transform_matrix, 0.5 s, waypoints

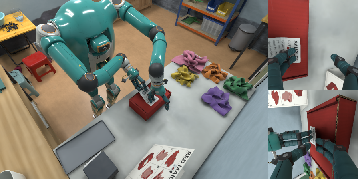R 481 29 893, 87 -2 -49, -49 1 -87, 11, tips 0 -14 146, 12 14 148, -12 14 147. L 608 18 884, 27 -2 -96, 96 -3 27, 91, tips 0 55 145, 12 -53 146, -12 -53 146. Base. Camera 823 -436 1633, -41 45 -79, 72 69 2
right matrix: -0.024 -0.490 0.871 0.481 -1.000 0.014 -0.019 0.029 -0.003 -0.872 -0.490 0.893; gripper: 0.011; thumb: 0.000 -0.014 0.146; index: 0.012 0.014 0.148; middle: -0.012 0.014 0.147
left matrix: 0.029 0.963 0.268 0.608 1.000 -0.026 -0.015 0.018 -0.008 0.268 -0.963 0.884; gripper: 0.091; thumb: 0.000 0.055 0.145; index: 0.012 -0.053 0.146; middle: -0.012 -0.053 0.146
base: 0.000 0.000 0.000

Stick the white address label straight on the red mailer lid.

right matrix: -0.023 -0.522 0.853 0.478 -1.000 0.011 -0.020 0.029 0.001 -0.853 -0.522 0.895; gripper: 0.022; thumb: 0.000 -0.018 0.145; index: 0.012 0.021 0.146; middle: -0.012 0.022 0.147
left matrix: 0.029 0.957 0.288 0.608 1.000 -0.025 -0.016 0.019 -0.008 0.288 -0.958 0.875; gripper: 0.096; thumb: 0.000 0.055 0.146; index: 0.012 -0.057 0.147; middle: -0.012 -0.059 0.147
